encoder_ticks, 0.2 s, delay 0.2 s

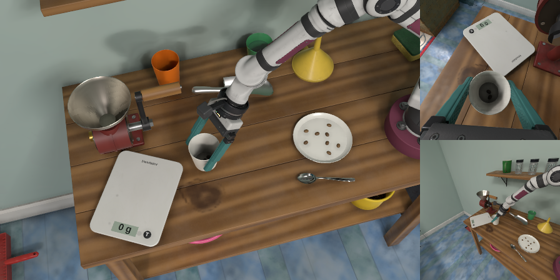R joints 55 43 95 -120 -21 -71, 374 -418 97, 50 -25 -83, -46 -89 0, 70. Camera 779 -99 1040, -41 -29 -87, -52 86 -4
2669,2542,3126,684,1804,1239,70

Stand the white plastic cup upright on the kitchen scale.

2606,2646,2906,382,1770,1660,68
